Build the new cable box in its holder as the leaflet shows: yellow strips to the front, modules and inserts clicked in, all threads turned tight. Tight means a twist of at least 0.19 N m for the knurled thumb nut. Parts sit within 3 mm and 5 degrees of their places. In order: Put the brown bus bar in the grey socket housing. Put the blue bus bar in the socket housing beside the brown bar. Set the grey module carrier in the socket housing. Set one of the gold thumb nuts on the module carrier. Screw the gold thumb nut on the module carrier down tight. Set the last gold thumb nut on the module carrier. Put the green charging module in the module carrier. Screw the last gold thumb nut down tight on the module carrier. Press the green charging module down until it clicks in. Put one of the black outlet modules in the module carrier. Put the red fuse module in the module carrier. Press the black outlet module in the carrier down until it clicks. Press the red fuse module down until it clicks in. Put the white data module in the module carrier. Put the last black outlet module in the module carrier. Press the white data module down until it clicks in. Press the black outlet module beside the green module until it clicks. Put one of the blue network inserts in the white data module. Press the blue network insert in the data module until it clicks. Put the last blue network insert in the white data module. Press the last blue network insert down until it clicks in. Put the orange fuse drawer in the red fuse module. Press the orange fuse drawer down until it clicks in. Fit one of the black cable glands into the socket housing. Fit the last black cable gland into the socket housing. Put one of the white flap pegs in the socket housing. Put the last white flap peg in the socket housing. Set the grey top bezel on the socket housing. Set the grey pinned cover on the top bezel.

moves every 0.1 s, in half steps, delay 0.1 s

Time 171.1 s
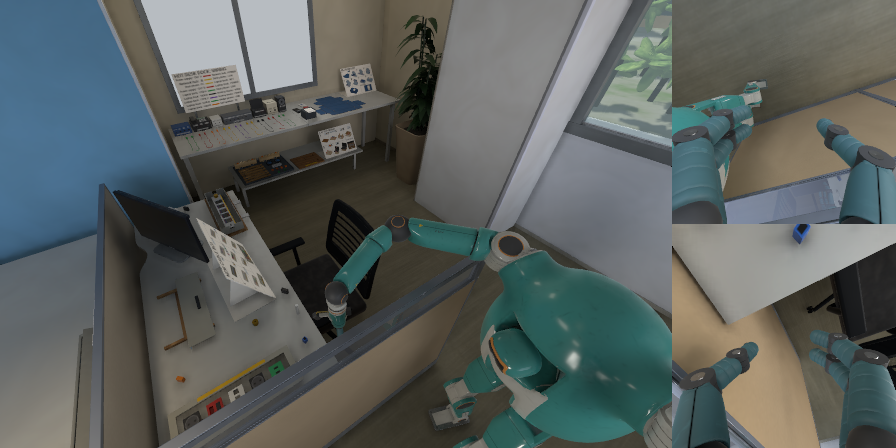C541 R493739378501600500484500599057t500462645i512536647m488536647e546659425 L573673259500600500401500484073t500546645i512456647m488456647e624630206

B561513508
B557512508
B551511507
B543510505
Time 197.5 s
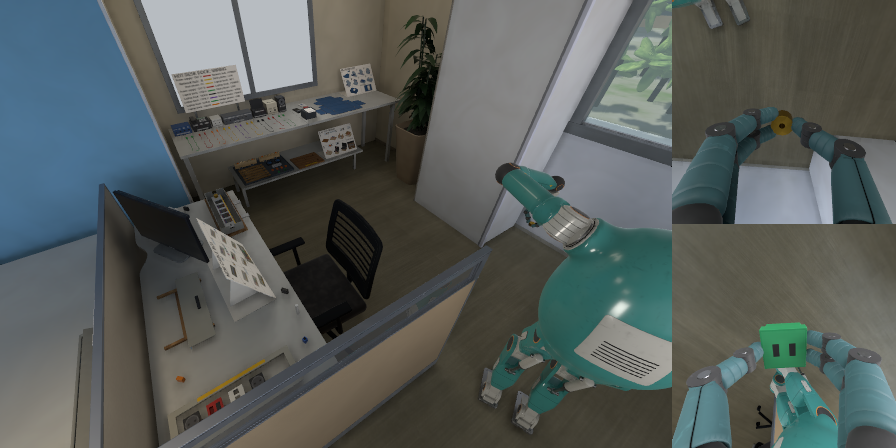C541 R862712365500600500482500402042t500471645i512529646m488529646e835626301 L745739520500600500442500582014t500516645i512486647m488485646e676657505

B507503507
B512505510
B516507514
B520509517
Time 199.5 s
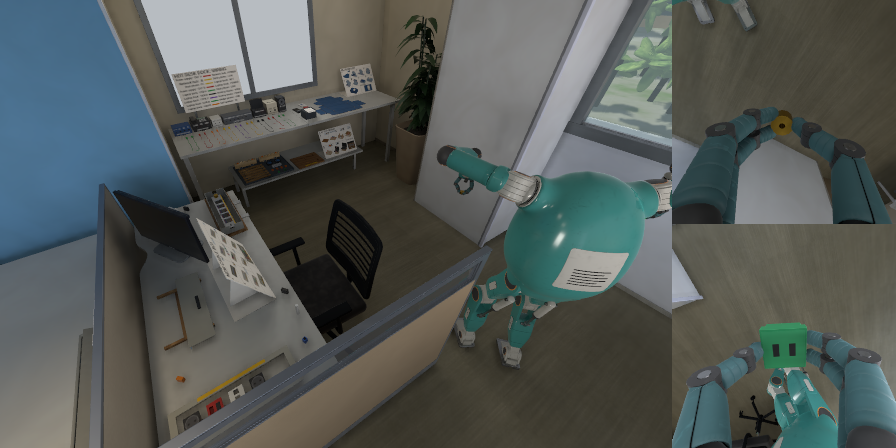C541 R852712513500600500530500405042t500471645i512529646m488529646e859626444 L677739595500600500411500545014t500516645i512486647m488485646e623657549

B564531558
B564531558
Lt500486495m500511496 B565532559
B566533560
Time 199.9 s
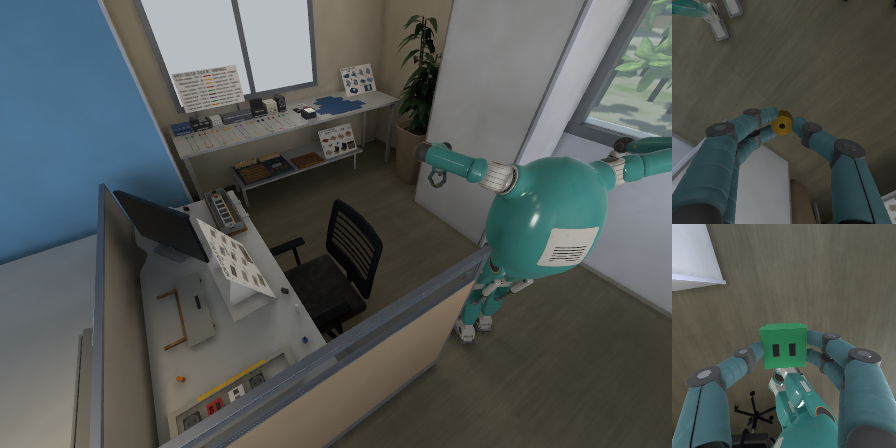C541 R831712564500600500546500411042t500471645i512529646m488529646e850626498 L644739614500600500404500528014t500516645i512486646m488485646e599657559

Lt500485494 B567533561
Li500512495 B566533560
Li500513495m500512496 B565532560
B564532559
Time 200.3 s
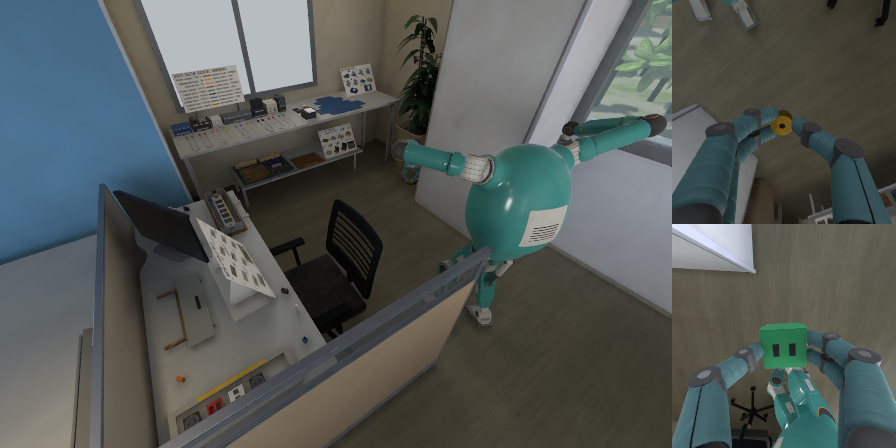C541 R799712613500600500562500422042t500471645i512529646m488529646e830626551 L606739627500600500400500510013t500516646i512486646m488485646e572657564

Lt500484493 B565532559
Lm500512495 B564531558
B562530556
B561530555
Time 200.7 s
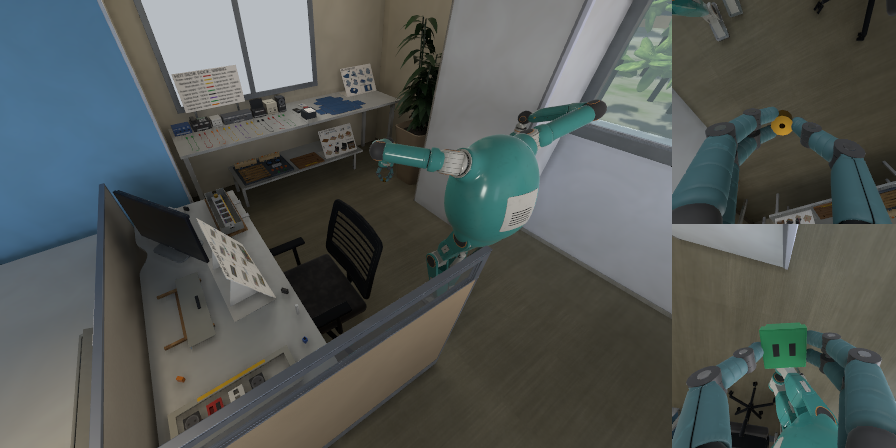C541 R760712654500600500575500434042t500471645i512529646m488529646e802626598 L568739632500600500400500492013t500516645i512486646m488485647e546656564

B559529554
B558528553
B556527551
B553526549
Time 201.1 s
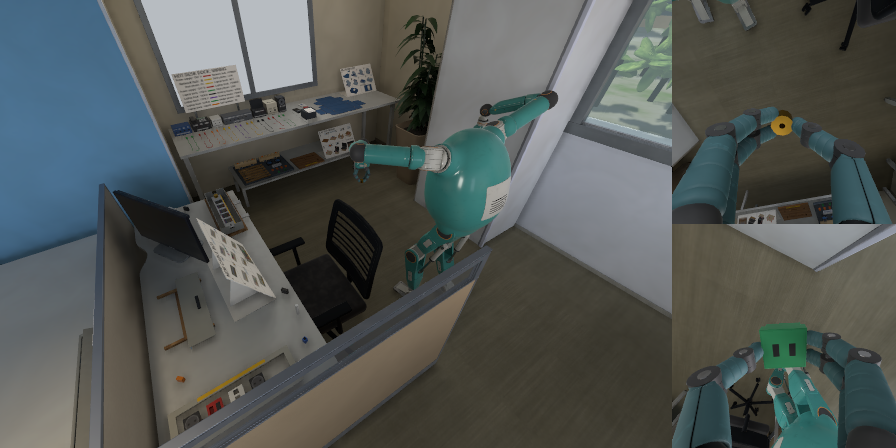C541 R718712684500600500585500448042t500471645i512529646m488529646e769626636 L532739630500600500403500475013t500516645i512486646m488485646e522657560

B550524546
B548523543
B545521541
B543520539
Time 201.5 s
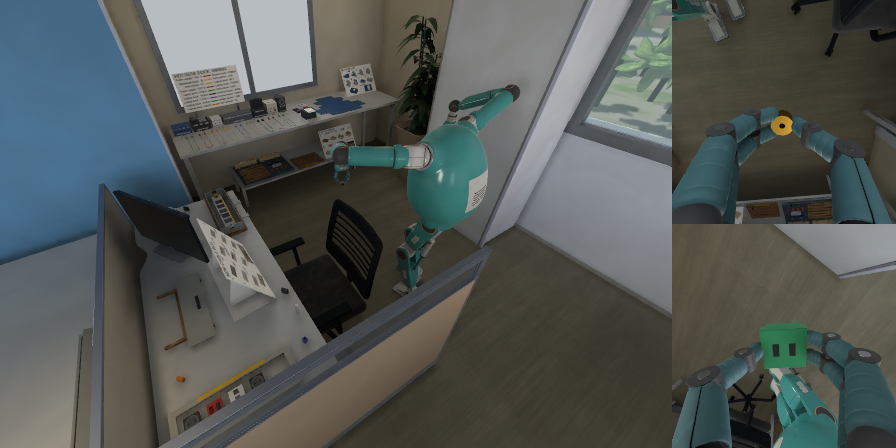C541 R678712704500600500592500461042t500471645i512529646m488529646e735626664 L502739624500600500408500461013t500516645i512486646m488485646e502656553

B540518535
B536517532
B532515529
B529513527
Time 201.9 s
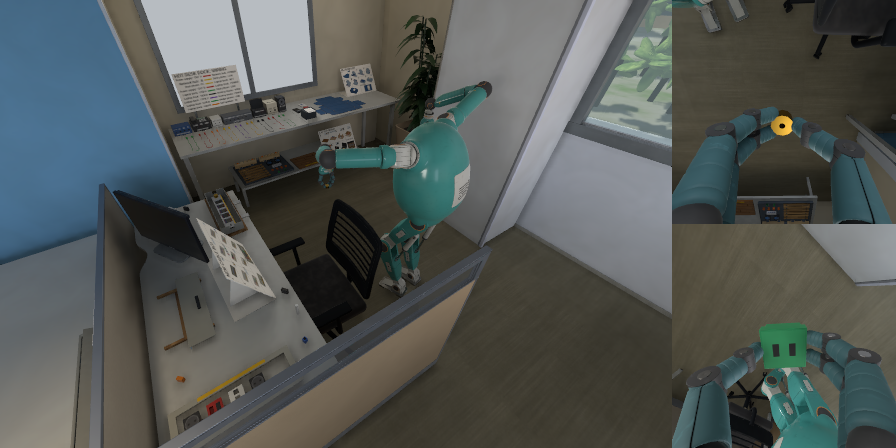C541 R646712716500600500596500471042t500471645i512529646m488529646e707626683 L480739616500600500413501451013t500516645i512486646m488485646e488657546

B526511523
B522510519
B518508516
B514506513
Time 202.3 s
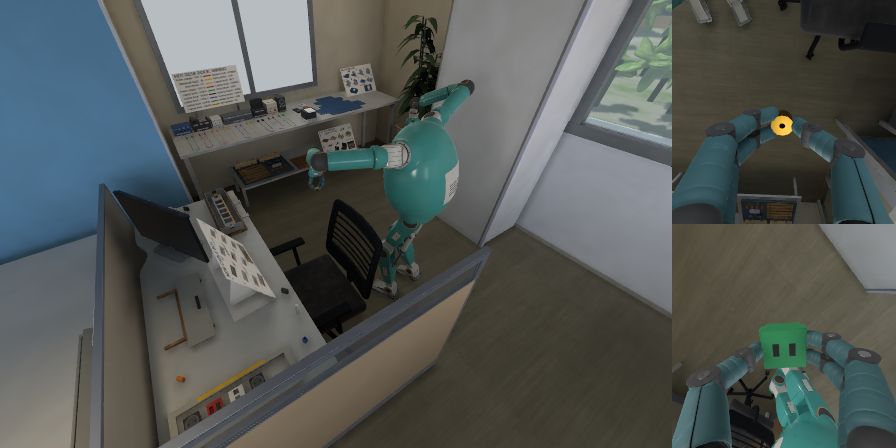C541 R624712721500600500598500478042t500471645i512529646m488529646e687626693 L465739610500600500417501445013t500516645i512486646m488485646e479657540

B510504509
B506503505
hold
B503498503
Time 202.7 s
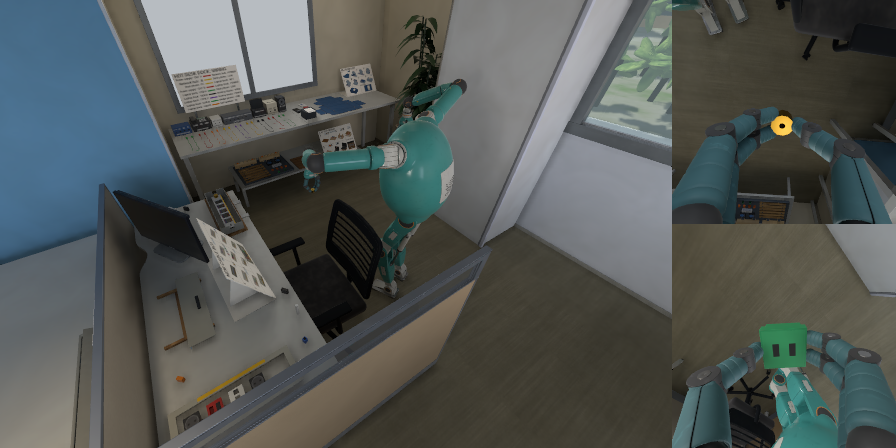C541 R615712723500600500598500481042t500471645i512529646m488529646e679626696 L460739607500600500418501442013t500516645i512486646m488485646e475657538

B507496508
B512494514
B518491519
B523489524
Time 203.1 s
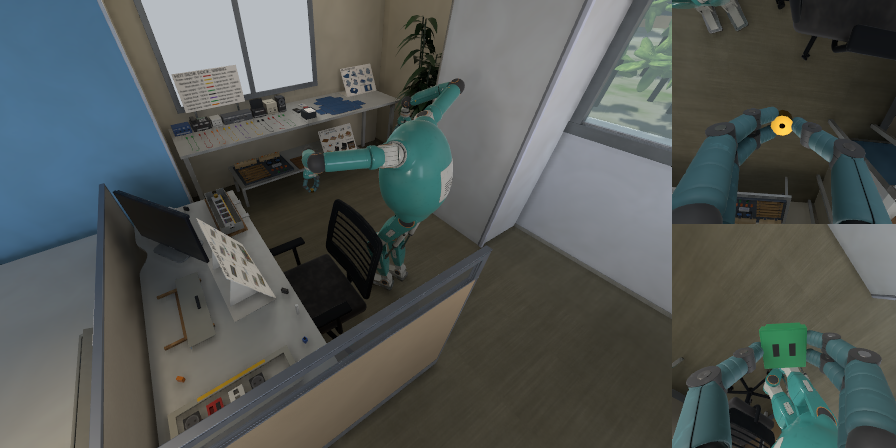C541 R611712726500600500599500484042t500471645i512529646m488529646e675626701 L459739607500600501420500441013t500516645i512486646m488485646e475657538

B527487529
B531484534
B535482538
B539481542
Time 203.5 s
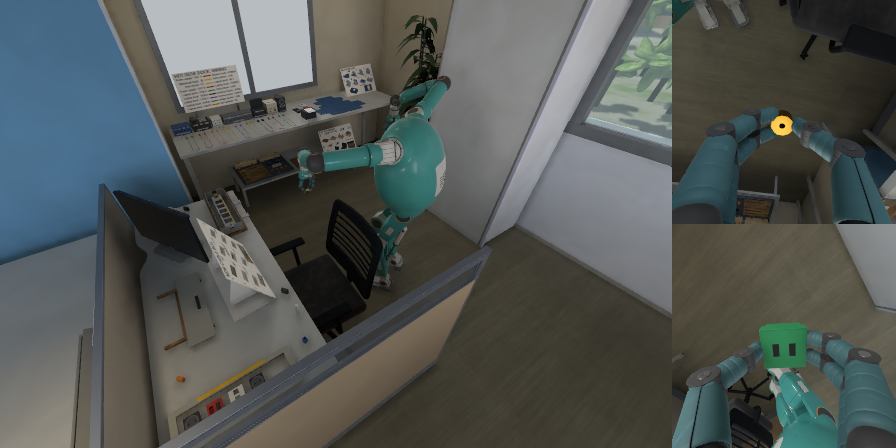C541 R593712738500600500600500492042t500471645i512529646m488529646e659626719 L451739606500600501425500434013t500516645i512486646m488485646e474657539

B544479546
B548478550
B551476555
B553475557
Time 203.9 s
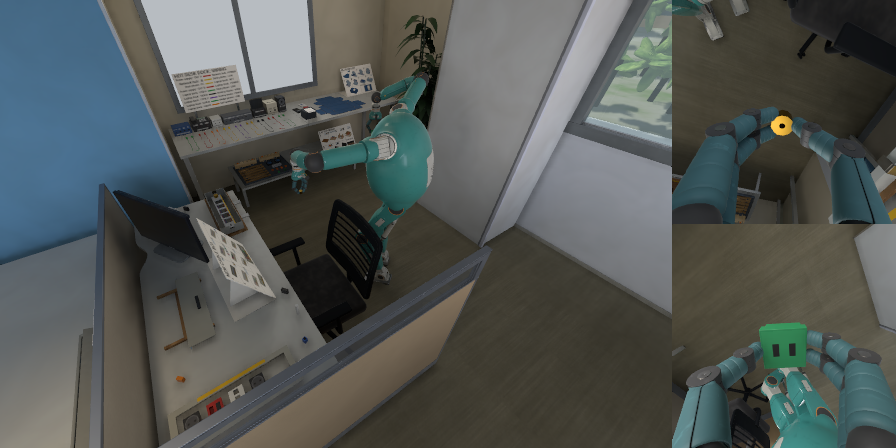C541 R561712754500600500600500506042t500471645i512529646m488529646e630626745 L440739603500600501435500424013t500516645i512486646m488485646e472656540

B557474560
B559473563
B561472565
B563472566
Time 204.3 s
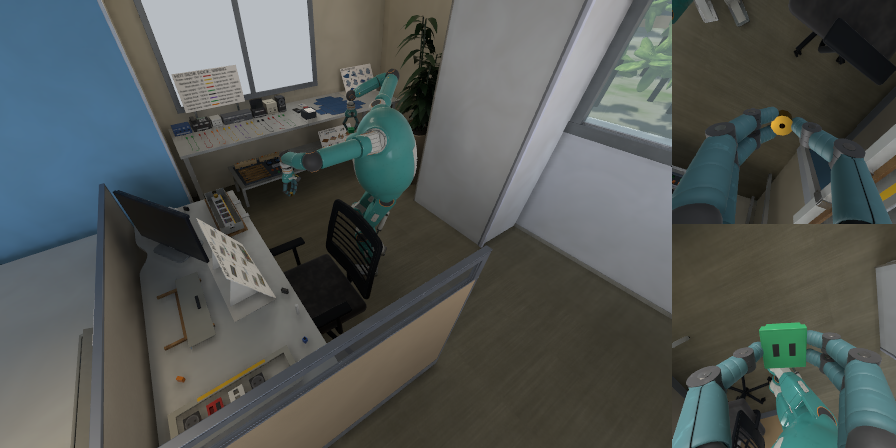C541 R517712769500600500597500525042t500471645i512529646m488529646e586626772 L426739598500600500450500413013t500516645i512486646m488485646e469656541

B564471568
B565470570
B566470571
B566471570
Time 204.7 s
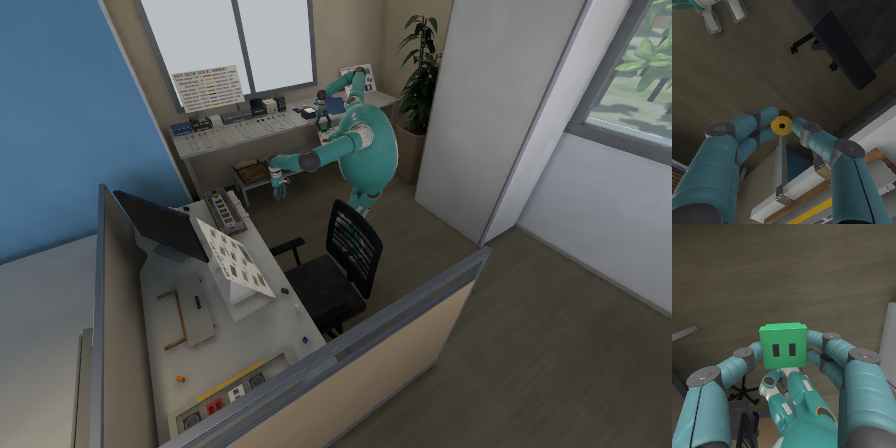C541 R465712774500600500589500545042t500471645i512529646m488529646e532626792 L412739588500600500470500405013t500516645i512486646m488485646e466656542

B566471569
B566470569
B565470569
B563471567
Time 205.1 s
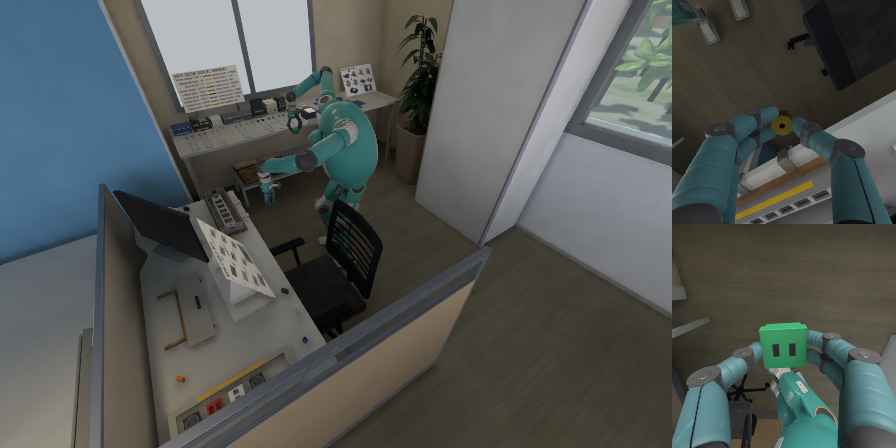C541 R412712769500600500578500563042t500471645i512529646m488529646e473626800 L400739575500600500491500400013t500516645i512486646m488485646e462656542

B560473565
B559473563
B557474560
B554475558
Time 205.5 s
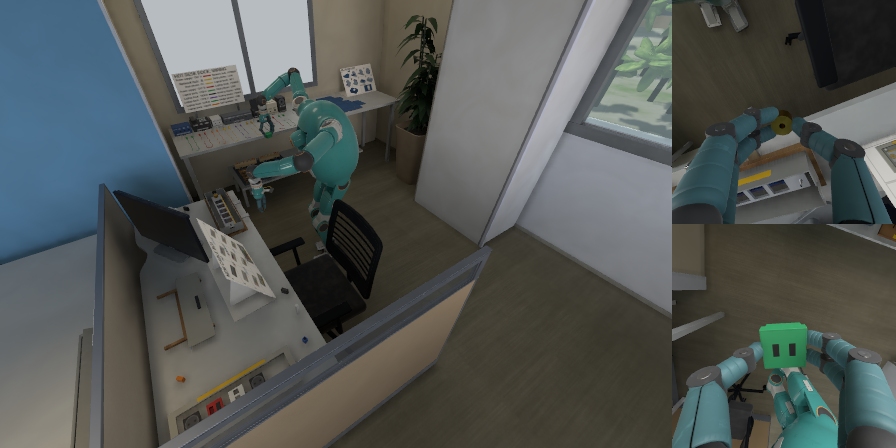C541 R363712753500600500563500577042t500471645i512529646m488529646e417626796 L391739561500600500512500401013t500516645i512486646m488485646e459656541

B551476555
B547477551
B544479547
B540481543
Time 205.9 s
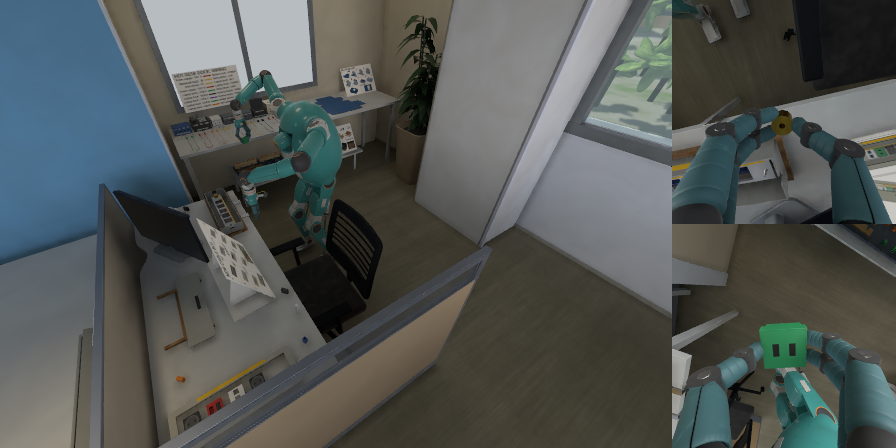C541 R326712732500600500549500587042t500471645i512529646m488529646e371626784 L386739548500600500528500404013t500516645i512486646m488485646e457657540

B536483539
B531485534
B527486529
B523488524
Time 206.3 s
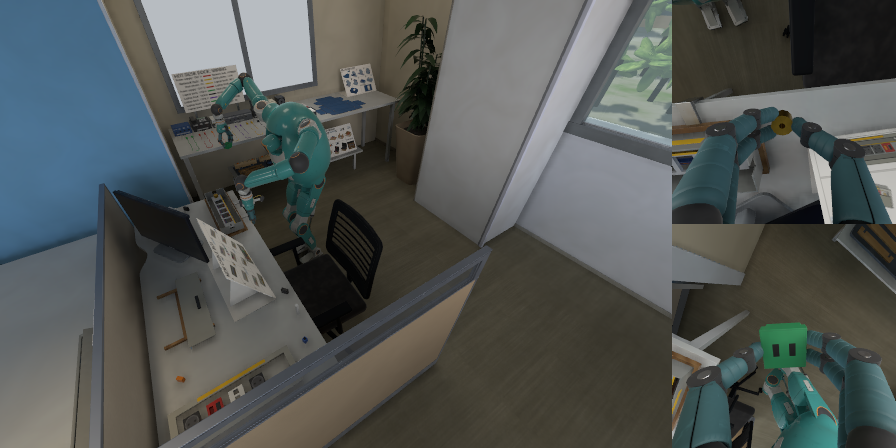C541 R301712713500600500538500592042t500471645i512529646m488529646e340626771 L384739538500600500540500408013t500516645i512486646m488485646e455657539

B518491519
B513493514
B508496509
hold
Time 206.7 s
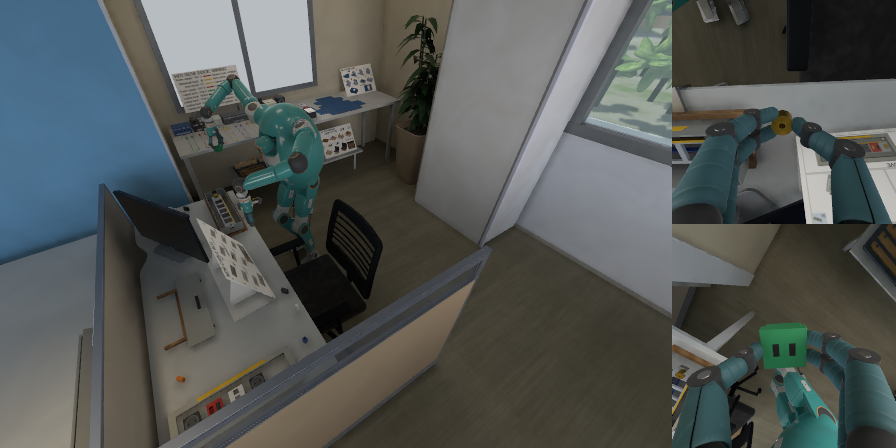C541 R290712703500600500532500595042t500471645i512529646m488529646e325626763 L383739533500600500545500411013t500516645i512486646m488485646e454657538

hold
hold
hold
hold
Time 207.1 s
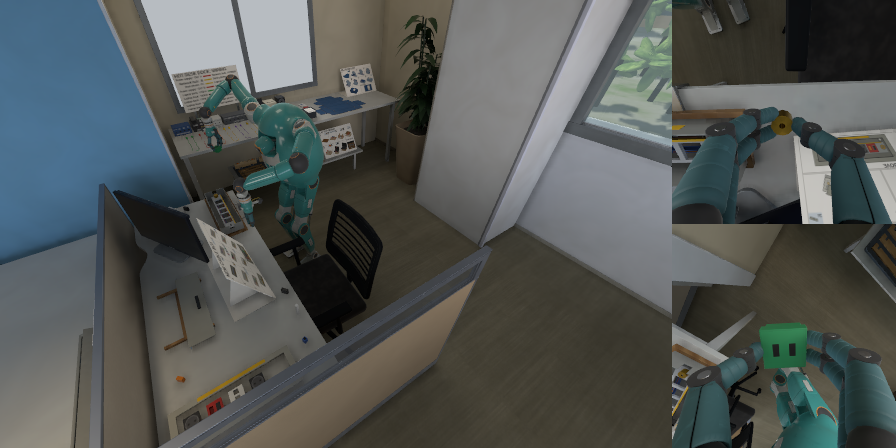C541 R290712702500600500532500595042t500471645i512529646m488529646e324626762 L383739533500600500546500411013t500516645i512486646m488485646e454657538

L479500508500508500500
L458500517500518500500
L439500524500528500500
L427498529500532500500
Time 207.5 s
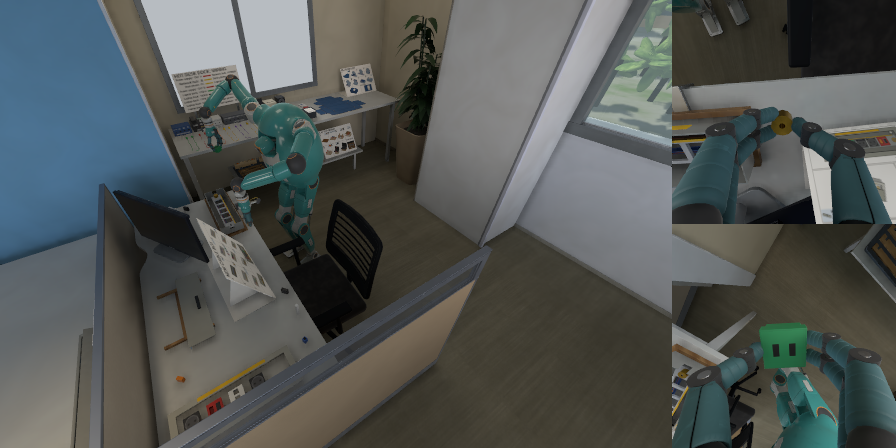C541 R289712702500600500532500595042t500471645i512529646m488529646e324626762 L379739535500600500540501408013t500516645i512486646m488485646e450658538

L422500533500534500500
L423500531498534499500
L423500531498534499500
L426502530500534500500
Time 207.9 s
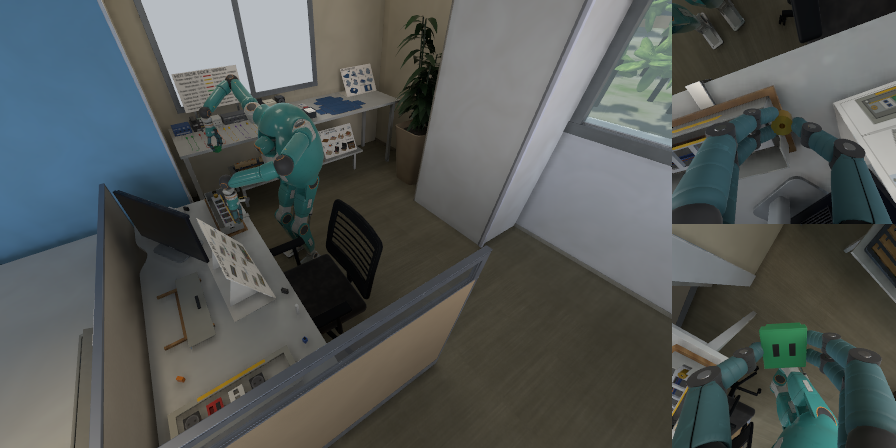C541 R289712702500600500532500595042t500471645i512529646m488529646e324626762 L362739541500600500515500401013t500516645i512486646m488485646e434660541

L439516524500528500500
L458528517500518500500
L480530509499510502500
L495524504
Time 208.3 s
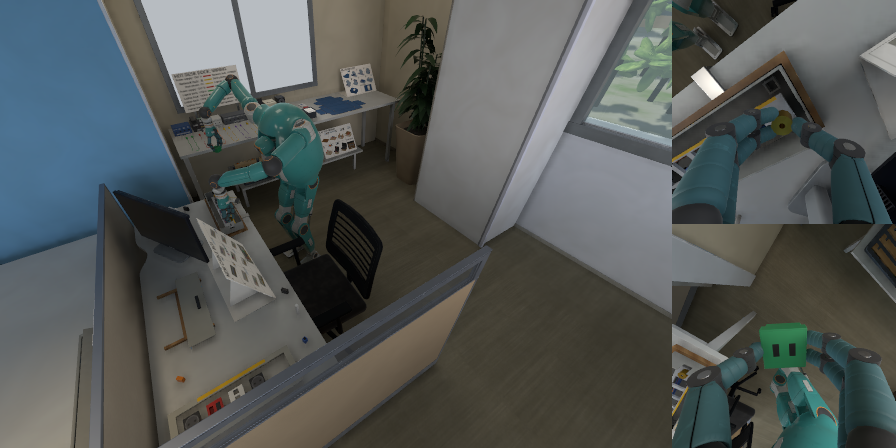C541 R289712702500600500532500595042t500471645i512529646m488529646e324626762 L349743547501600501495501400013t500516645i512486646m488485646e421664546

L501514498
hold
hold
hold
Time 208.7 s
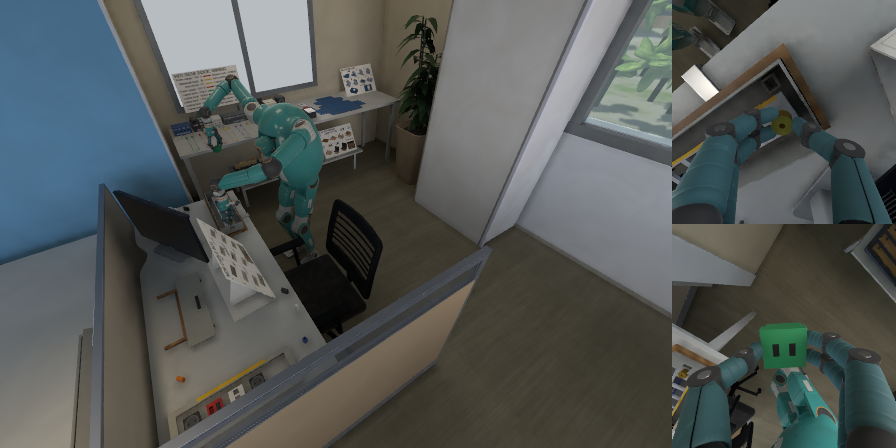C541 R289712702500600500532500595042t500471645i512529646m488529646e324626762 L348746547500600500493500400013t500516645i512486646m488485646e420666547

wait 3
L498502499503498499500
L497506498
L498508499
L498508499
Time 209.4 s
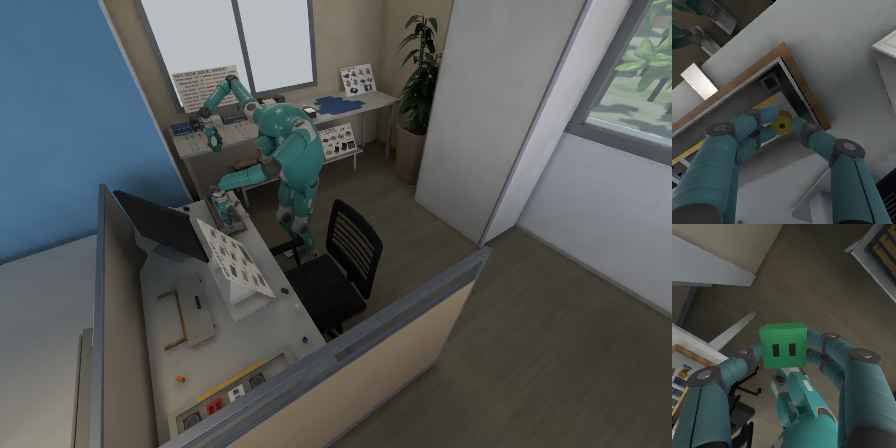C541 R289712702500600500532500595042t500471645i512529646m488529646e324626762 L348747547500600501494501400013t500516645i512486646m488485646e419667547

L498508499
L497508501
L500506500
L500506500
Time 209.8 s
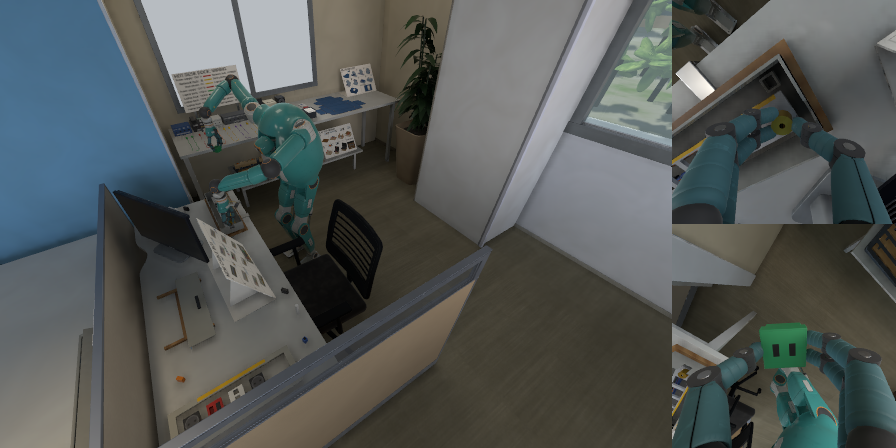C541 R289712702500600500532500595042t500471645i512529646m488529646e324626762 L347749547500600501494501400013t500516645i512486646m488485646e419668547

L500506500
L500506500
hold
hold
